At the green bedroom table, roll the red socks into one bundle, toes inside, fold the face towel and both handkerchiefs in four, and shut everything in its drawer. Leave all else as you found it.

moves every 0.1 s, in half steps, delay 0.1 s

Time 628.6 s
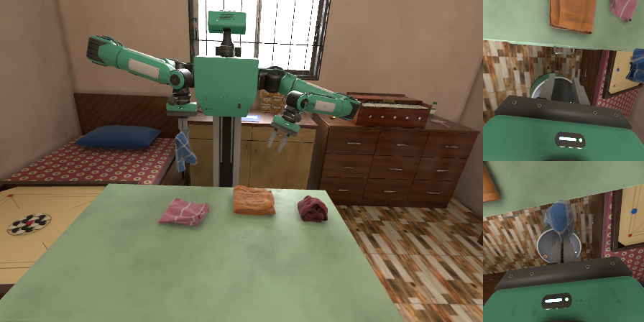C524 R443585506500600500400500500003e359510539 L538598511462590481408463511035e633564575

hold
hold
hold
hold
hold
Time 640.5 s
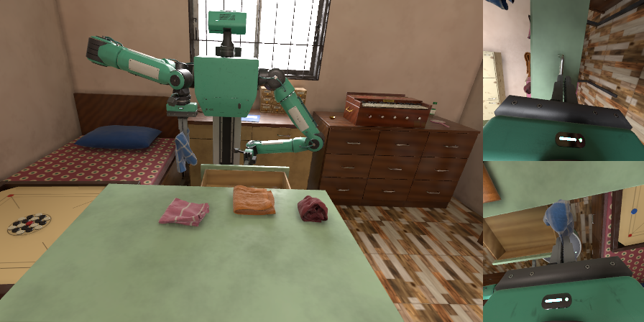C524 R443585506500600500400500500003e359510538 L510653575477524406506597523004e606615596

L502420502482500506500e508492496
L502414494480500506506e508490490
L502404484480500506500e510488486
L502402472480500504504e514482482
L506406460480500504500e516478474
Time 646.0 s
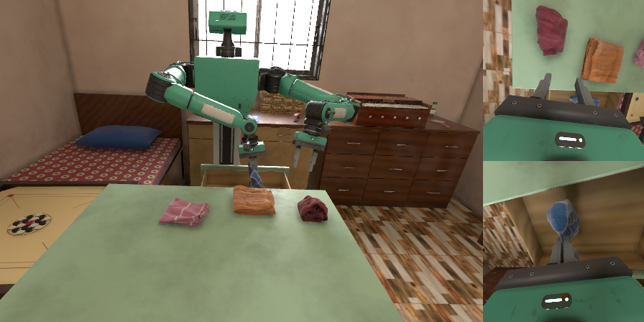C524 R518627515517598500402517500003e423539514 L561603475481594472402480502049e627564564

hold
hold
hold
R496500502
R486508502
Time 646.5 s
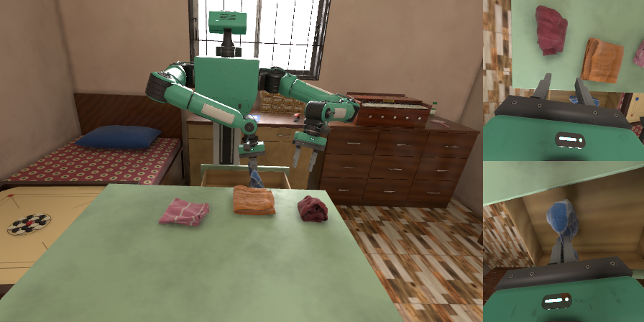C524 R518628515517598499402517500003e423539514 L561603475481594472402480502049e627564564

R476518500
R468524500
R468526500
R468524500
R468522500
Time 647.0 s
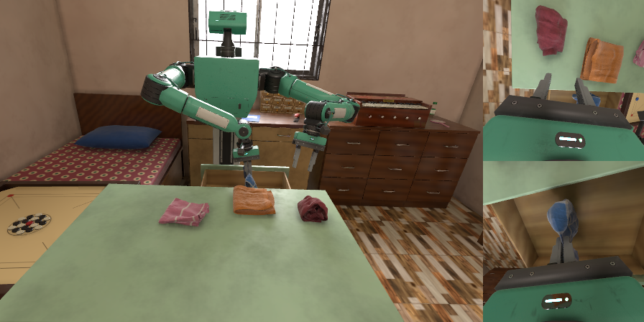C524 R510634514518598500402518500003e417541514 L560603475481594472402480502049e627564564

R464518500
R462516500500500498500
R462514500500500496500
R462514502500500496500
R460514502500500496500
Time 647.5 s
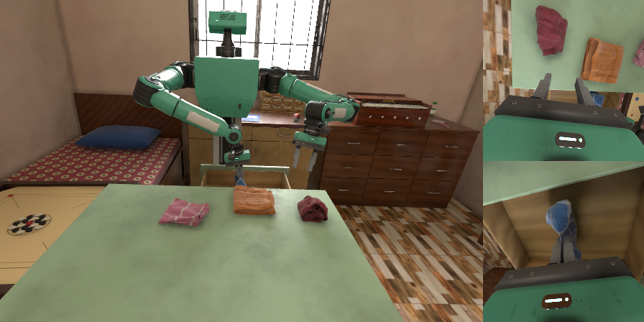C524 R501639514520598500402520499003e408544514 L560603475481594472402480502049e627564564

R462514500e468502504
R462516500 Le500496498
R464518498
R464520500
R464522500
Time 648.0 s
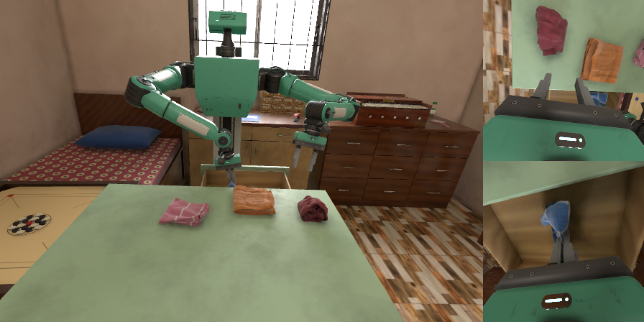C524 R491644514521598500402521499003e400545516 L561603475481594472402480502049e627563564

R466522498
R468522498
R470524500500500502500
R470526500500500504500
R472528498500500506500
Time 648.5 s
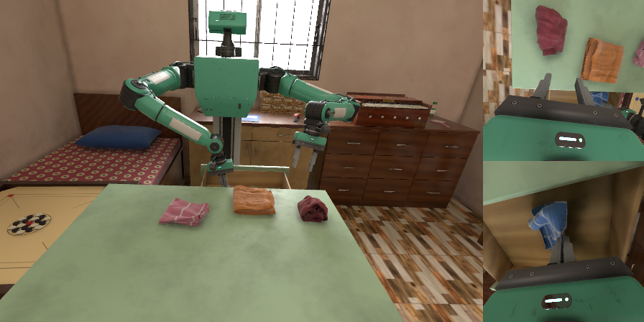C524 R483651513519598500402519500003e395548517 L560603475481594472402480502049e627563564

R472526498500500506500
R474526500500500506500
R476526500498500508500
R478526498498500510500
R482522498500500510500
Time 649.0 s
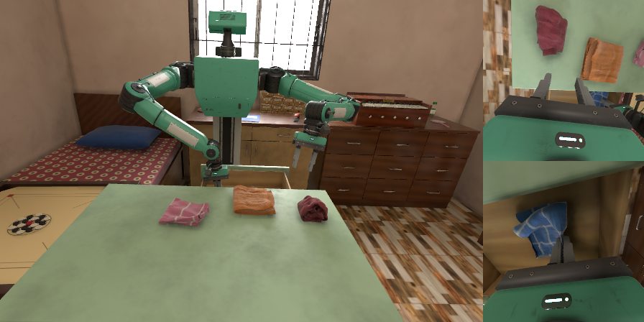C524 R478657512512599500401512499003e395551517 L560603475481594472402480502049e627563564

R484520500500500510500
R486520500500500510500
R486522500500500512500
R486520500500500512500
R492512500
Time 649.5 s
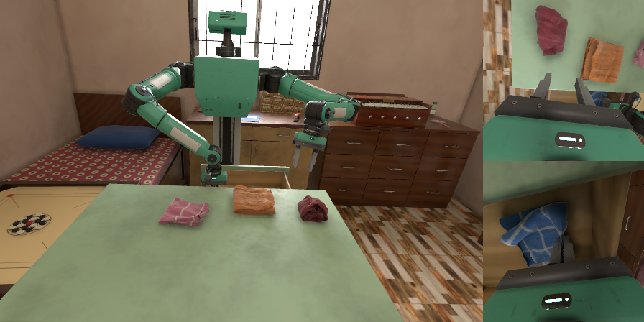C524 R474663512503600500400503499003e399553517 L561603475481594472402480502049e627563564

hold
hold
L498498502
R496500502500500500508
R494500502
R490500504500500500515
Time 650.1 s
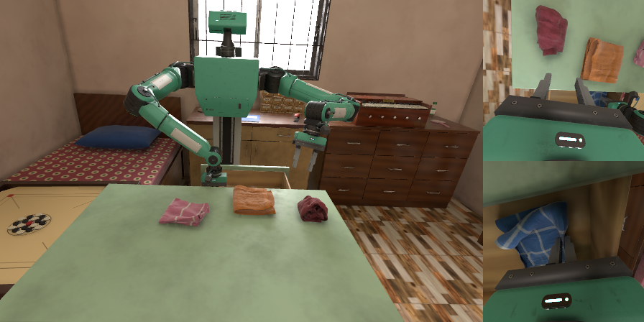C524 R474664511501600500400501499011e399553517 L561603475481594472402480502049e627563564

R488498504
R486498502500500498510
R486498500
R488494500
R490476502
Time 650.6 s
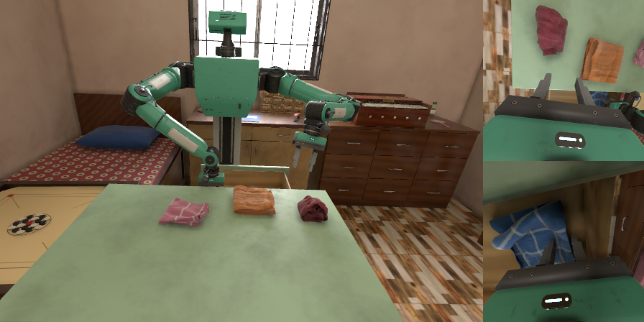C524 R471663512502600500400502499032e396552517 L561603475481594472402480502049e627563564

R494456504
R496444504
R496440504500500500504e494456498
R490426504e486444500
R486410504e472438506 Le498500496
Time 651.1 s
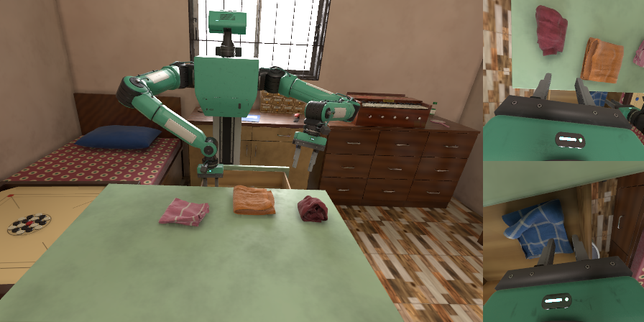C524 R470649512502600500400502499036e393542517 L561603475481594472402480502049e627563564

R482398504
R482402504
R488442506500500502500
R496476502500500502503
hold
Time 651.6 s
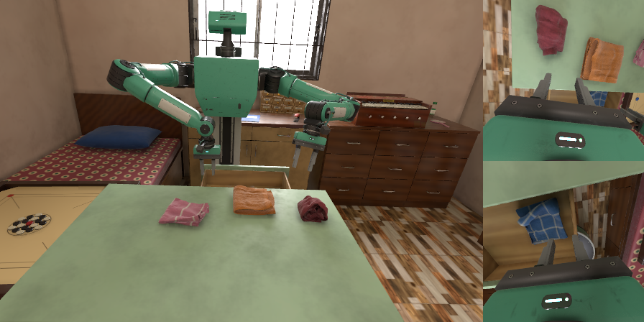C524 R467631513502600500400502499039e386530520 L561603475481594472402480502049e627563564

hold
hold
hold
R482466476500504498500
R466436448500506498503
R458424430498508496500
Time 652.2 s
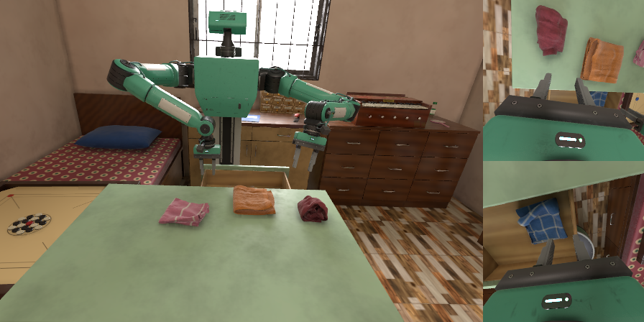C524 R465627509502600500400502501039e382526522 L561603475481594472402480502049e627563564

R460436432500508498500
R464450428500508498500e476480514
R468464424500506498500e488488508
R470476420498506498500
R472482420498506498503
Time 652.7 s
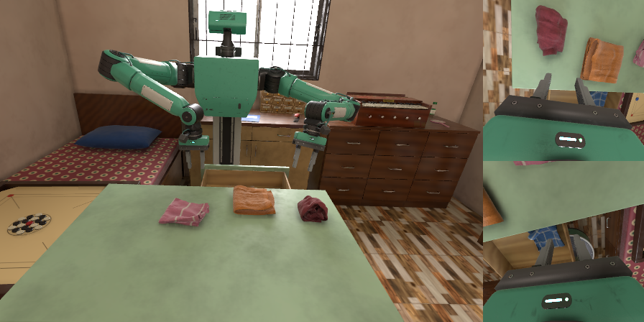C524 R455613488505600499400505508042e375522525 L561603475481594472402480502049e627563564

R474486418500508498500
R474488418500508498500
R476490420498506498500
R476494422498506498500
R478498426e526516486
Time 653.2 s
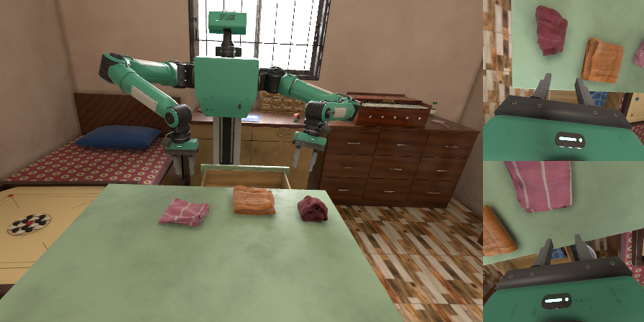C524 R448610466506600499401506514045e377526524 L561603475481594472402480502049e627563564

R482504430498504500500e532518484
R484510434498504500500e536524482
R486514436498504498500e538528482
R486516438498504498500
R486514442498504500500
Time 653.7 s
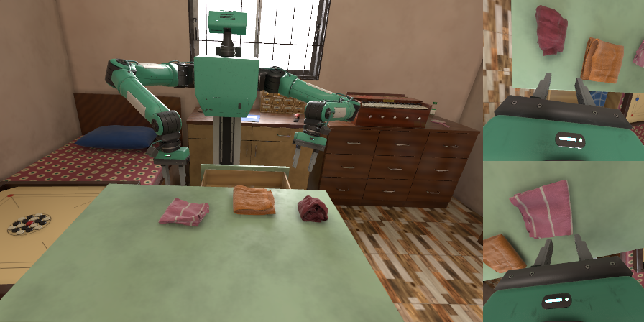C524 R444613450507600499402508517045e386531520 L561603475481594472402480502049e627563564

R490508464
hold
hold
hold
R496518500500500500503
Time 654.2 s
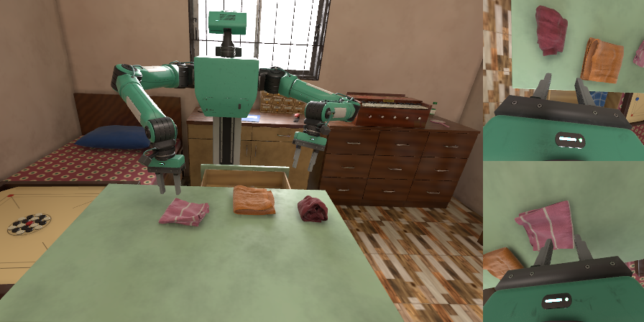C524 R443615444507600498402507518045e389533518 L561603475481594472402480502049e627563564

R492538500500500500505
R490548500
R490544500
R494542502
R498540502
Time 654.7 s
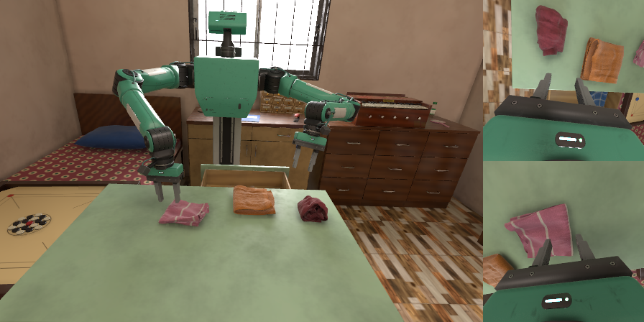C524 R441625443507600499402507518050e390540518 L560603475481594472402480502049e627563564

R498542502
R498538502500500500496
R500522502
R502506502500500498495
R504498502
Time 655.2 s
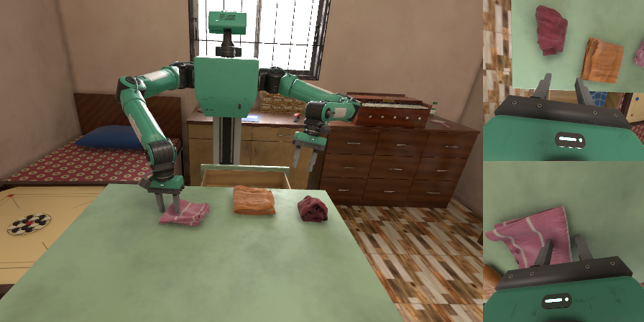C524 R442633443507600499402507518040e392545518 L561603475481594472402480502049e627563564

R504498500498500498495
R506498500498500498500
R504498502500500498494
R506498502500500496500
R504498502498500496496
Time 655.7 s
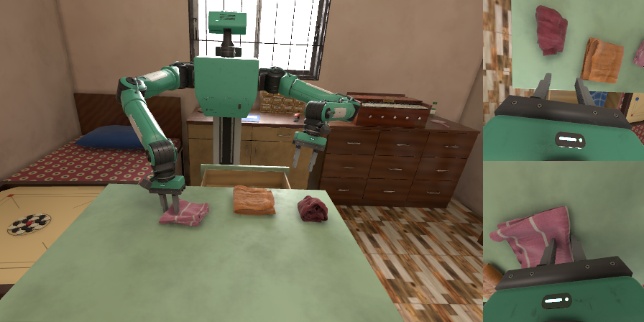C524 R443633443509600498402509518030e392545518 L561603475481594472402480502049e627563564

R504498502
R504498500500500496495
R504498500500500494500
R504498502498500494495
R504498502498500494500
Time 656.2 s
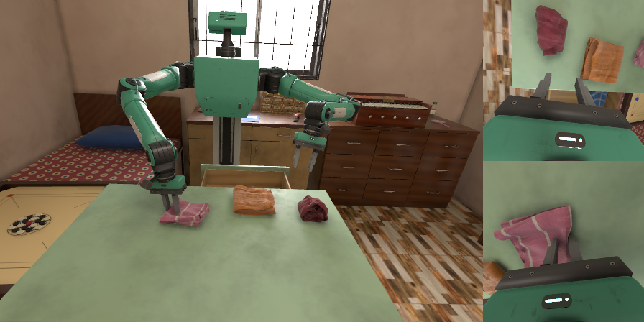C524 R445633442513599498403513518016e391546518 L561603475481594472402480502049e627563564

R504498502498500494495
R504498500498500492500
R504496500498500490495
R502496502498500492495
R502496502
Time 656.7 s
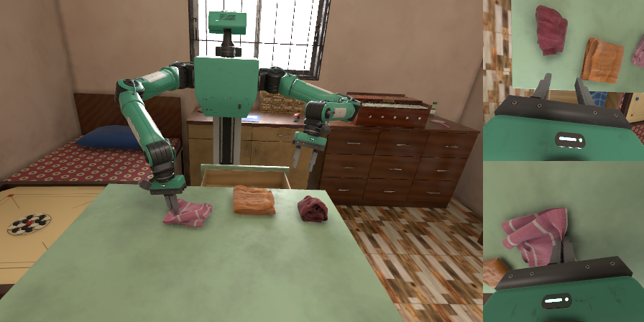C524 R446633442519598496404520518003e389547519 L561603475481594472402480502049e627563564

R500498502500500498500
R500498502
hold
hold
R498488502
R498478502
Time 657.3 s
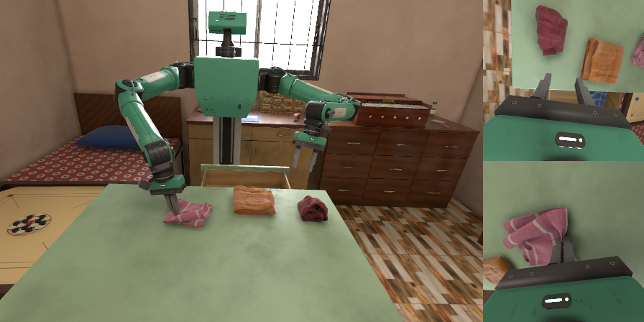C524 R446633442521598496404521518003e389547519 L561603475481594472402480502049e627563564

R498472502
R498472504
R502464504
R504456504e502476498
R504450506e502468498
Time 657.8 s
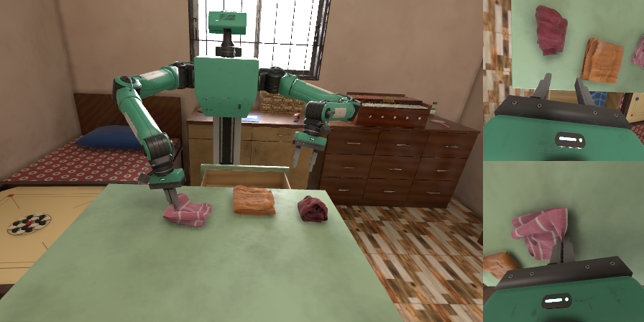C524 R447624442521598496404521518003e387542519 L560603475481594472402480502049e627563564

R504454508e502474498 Le496504496
R502470506e504488496
Re506502498
hold
hold
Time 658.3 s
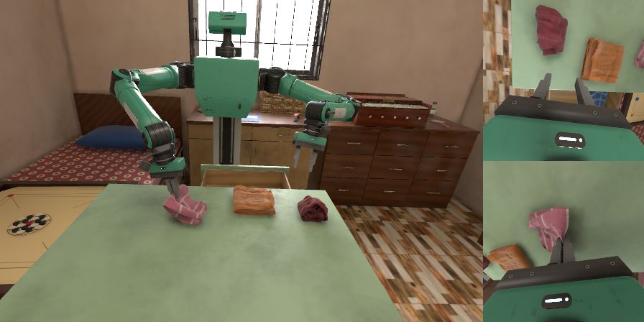C524 R448618443521598496404521518003e386538519 L561603475481594472402480502049e627563564

R504474510 L502500486504500498510
R510450518 L508504468508500498519
R514438522 L510504458510500496500
R514444526 L510506460510500496509
R518444530 L508504460510502496500
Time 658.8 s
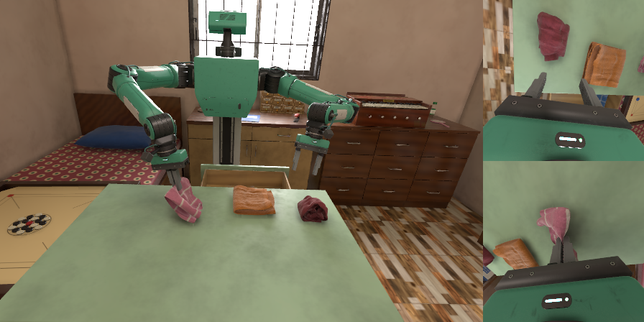C524 R450608447521598496404521518003e383531520 L563604467482596478402482501077e622564557

R520446534 L510504460512502496509
R526450544502498500500 L510502458510500496500
R532456552502496500500 L510504458510500496509
R536460558500494502500 L510504460510500496500
R540462562500494502500 L510502460510500496510
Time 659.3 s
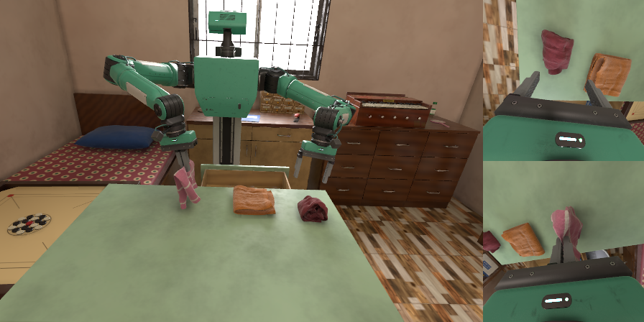C524 R457596457520598496404521516003e381523523 L565606457485598488401485501095e613563546

R542466566502494500500e504470504 L510504460510500496500
R544468570502494500500 L508502462510500496500
R546472570500494500500 L504500478
R548476568500494500500 L502498494
R550484568502496502500
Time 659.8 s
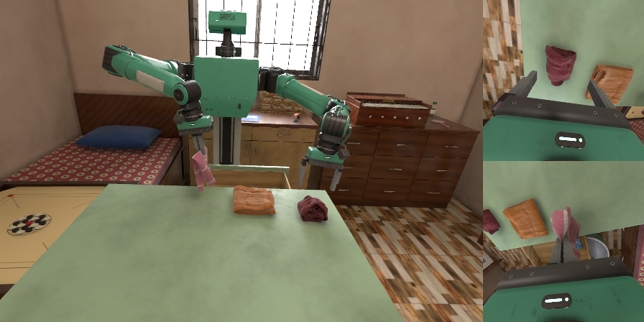C524 R469589473520598497403520511003e382515524 L567607448487599495401487500105e606562538

R552490568502496502500
R552498566502496500500
R552502564500494500500e532488492
R554504566e540486490
R556504566500496500500e542490490
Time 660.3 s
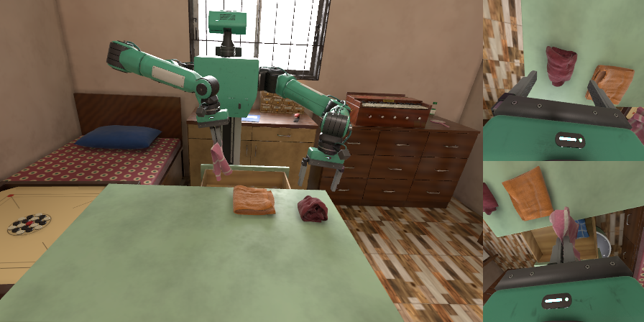C524 R483588490518598498402518507003e389511522 L567607448487599495401487500105e606562539

R556506564502496500500
R554508562502494500500
R556510558
R556514550500496500500
R558518542
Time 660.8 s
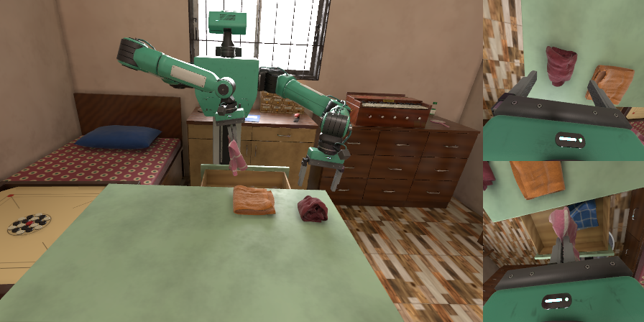C524 R498590505518598500402518504003e402510519 L568607448487599495401487500105e606562539

R558522532
R558528522e564512490
R558532516e566518490
R560532514
R560532512
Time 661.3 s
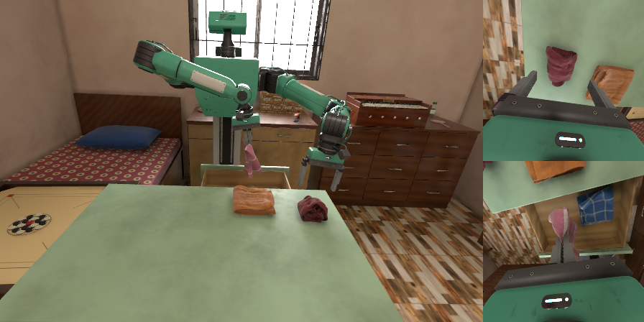C524 R514598511517598500402517503003e419514517 L568607448487599495401487500105e606562539

R560534512
R558534512
R556534510
R552534510
R548536508
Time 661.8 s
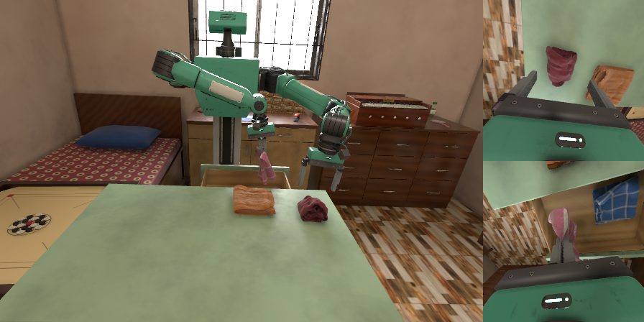C524 R531608514517598500402517503003e435522516 L568607448487599495401487500105e606562539

R544538506
R540538504
R538538504
R536538502
R536538502e544534510
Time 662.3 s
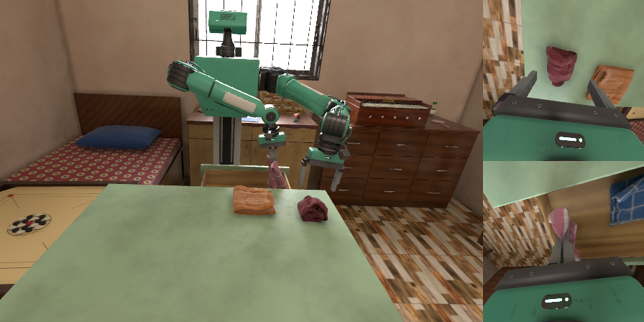C524 R541618514517598500402517503003e446530518 L568607448487599495401487500105e606562538

R536538502e544532512
R532536502
R520522502
hold
hold
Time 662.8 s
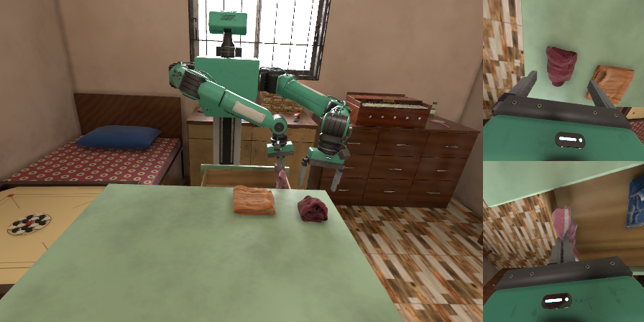C524 R549626514517598500402517503003e454536520 L568607448487599495401487500105e606562538

hold
hold
L498498502
hold
hold
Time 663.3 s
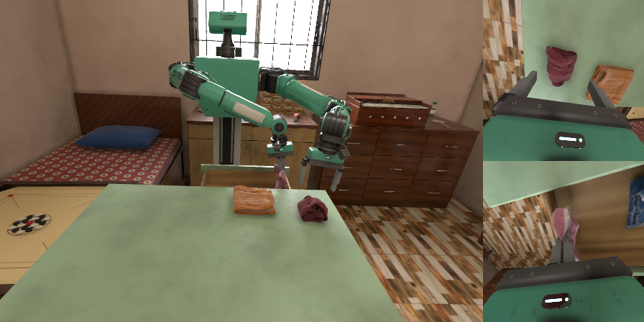C524 R549626514518598500402518503003e454536520 L568607448487599495401487500105e606562538

hold
hold
hold
hold
hold
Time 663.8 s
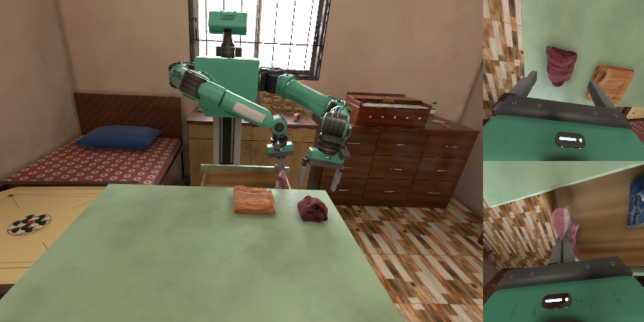C524 R548626514518598500402518503003e454536520 L567607448487599495401487500105e606562538

R496508502
R496520502
R496526502
R494524502
R492522500498500500500
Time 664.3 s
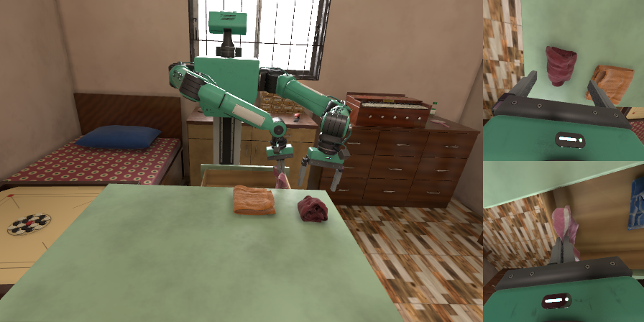C524 R548631514518598500402517503003e454539520 L568607448487599495401487500105e606562538

R486520500
R480518502500500498500
R472516502500500496500
R464514500500500494500
R462512500500500494500
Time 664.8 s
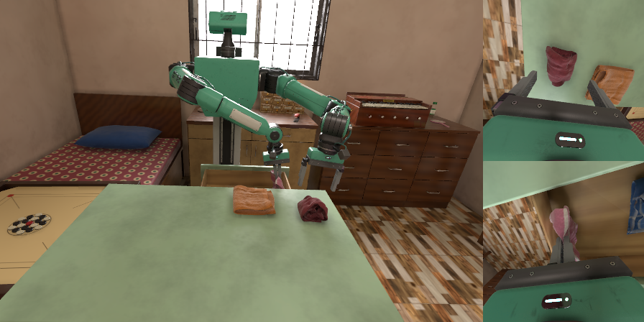C524 R543636514519598499402519503003e449540518 L567607448487599495401487500105e606562538

R460514500500500496500
R462516502500500496500
R464518500
R464518498500500498500
R464520498
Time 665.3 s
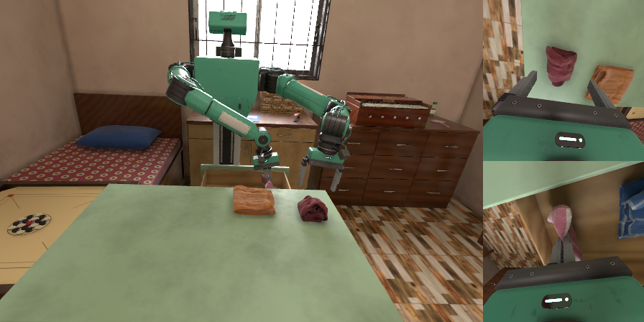C524 R534640514523597499403523503003e440542516 L567607448487599495401487500105e606562538

R464522496498500498500
R466522498
R468524498500500498500
R470526498
R474528496500500502500
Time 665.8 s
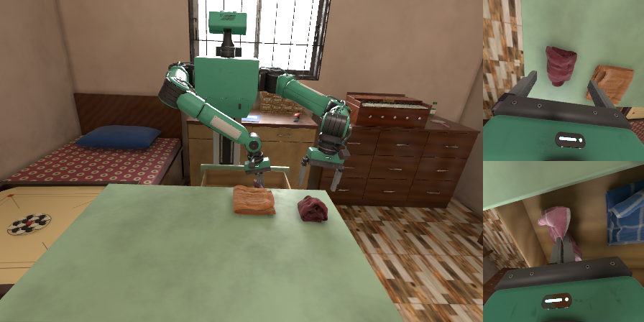C524 R525647513524597499403524503003e433545515 L567607448487599495401487500105e606562538

R478526496e496514500
R478528498500500504500e500512502 Le496494496
R478526498500500504500
R480526498500500504500
R482528498
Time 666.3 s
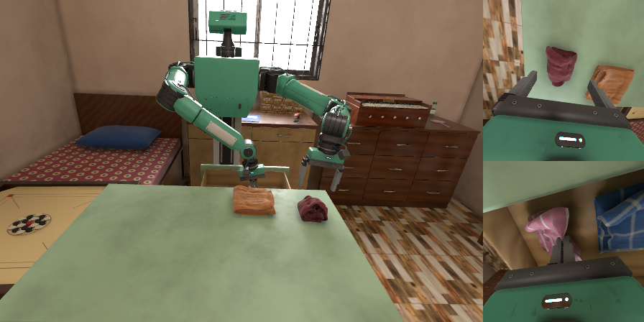C524 R519655511521598499402521503003e432548515 L567607448487599495401487500105e606561538

R484524496500500502500
R486522496500500504500
R486524498
R486524498498500502500
R486520498498500502500
